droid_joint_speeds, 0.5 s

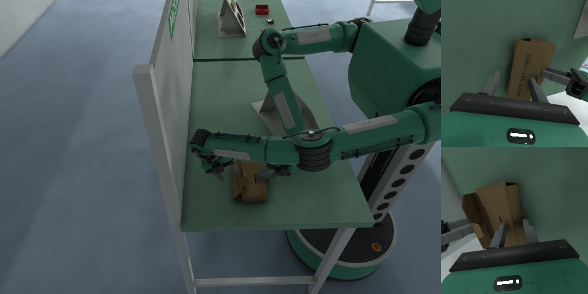R joints 96 -6 -129 101 -126 69 42, 531 73 37, 58 -7 -81, -81 11 -58, 38. L joints 82 2 -106 40 111 -98 -60, 664 53 67, -46 7 -88, -88 12 47, 63. Torso joints 657. Base. Camera 833 777 980, -13 -69 -72, -98 20 -1

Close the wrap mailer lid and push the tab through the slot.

[0.00, 0.00, 0.00, 0.00, 0.00, 0.00, 0.00, 0.66, -0.01, 0.17, -0.05, 0.41, 0.04, 0.12, 0.20, 0.53, 0.001, 0.000, 0.000, 0.000]
